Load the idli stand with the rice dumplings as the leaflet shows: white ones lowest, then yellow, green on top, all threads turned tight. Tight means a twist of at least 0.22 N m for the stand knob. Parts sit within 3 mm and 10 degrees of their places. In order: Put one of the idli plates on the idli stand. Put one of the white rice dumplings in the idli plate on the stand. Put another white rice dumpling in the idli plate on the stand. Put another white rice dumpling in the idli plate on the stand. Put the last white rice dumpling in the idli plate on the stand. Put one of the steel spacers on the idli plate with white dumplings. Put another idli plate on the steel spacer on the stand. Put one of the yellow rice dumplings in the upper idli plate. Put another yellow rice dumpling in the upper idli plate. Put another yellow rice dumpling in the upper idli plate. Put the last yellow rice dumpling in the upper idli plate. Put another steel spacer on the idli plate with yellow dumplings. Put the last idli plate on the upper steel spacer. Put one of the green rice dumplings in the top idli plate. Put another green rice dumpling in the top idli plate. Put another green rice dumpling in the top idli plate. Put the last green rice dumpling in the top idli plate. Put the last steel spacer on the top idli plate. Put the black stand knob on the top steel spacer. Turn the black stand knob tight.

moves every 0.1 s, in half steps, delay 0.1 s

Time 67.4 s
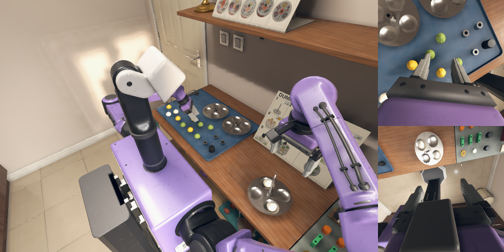C541 R559619339500600500554500416094e551589259 L492691489546589495488500401052e392634454

L413512620502498504500
L413514620
L414514618501500506500
L414514618
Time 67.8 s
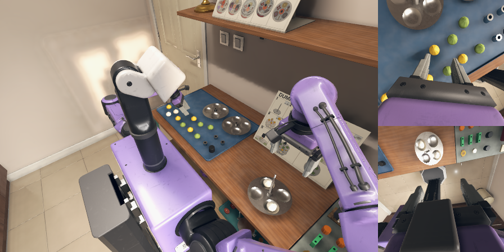C541 R559619339500600500554500416094e551589259 L478693508545589495489500401052e392634454

L416514615501500506500
L421518608
L439524584
L459530559
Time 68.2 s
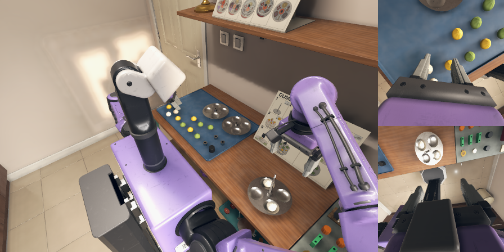C541 R559619339500600500554500416094e551589259 L464696527543590494489499401052e399633458

L478526531
hold
hold
L499500502502500501500
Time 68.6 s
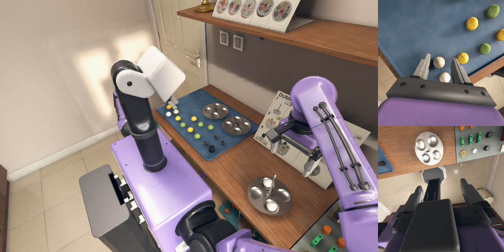C541 R559619339500600500554500416094e551589259 L459700534542590495489500401052e404632461

L500500500
L500500500
L500508500
L500522500
L499536497500498500500
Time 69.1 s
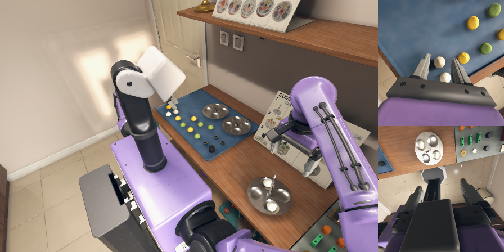C541 R559619339500600500554500416094e551589259 L458700534542591495489500401052e404632461

L499546497
L500548500
L500546500
L500536500
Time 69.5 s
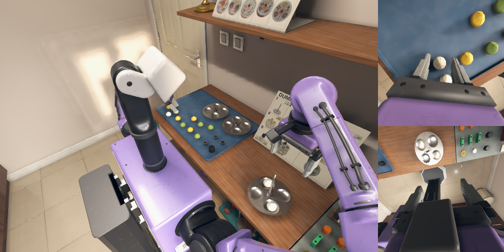C541 R559619339500600500554500416094e551589259 L458706534542591496489500401052e406633462

hold
hold
hold
L500500500500500500497
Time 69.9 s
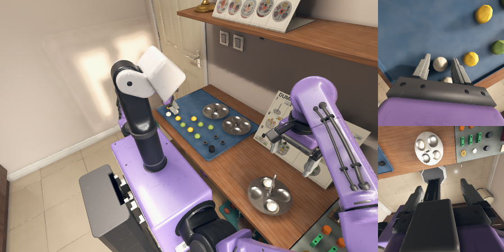C541 R559619339500600500554500416094e551589259 L458711534542591496490500401052e407633463

L500500500500500500496
L500500500500500500497
hold
L501500498500500500497
